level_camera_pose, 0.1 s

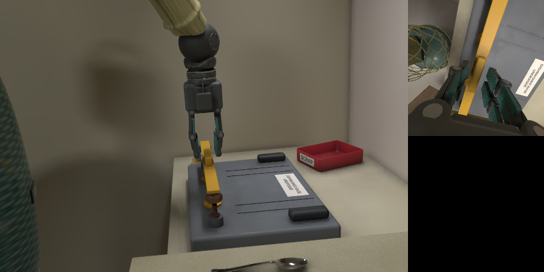R -15 269 870, -1 100 0, 100 1 5, 36. Base. Camera 380, -2 27 96, 100 8 0
R496567468499600500600501505036 B500500500

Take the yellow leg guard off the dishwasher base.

R496569468500600500600500505036
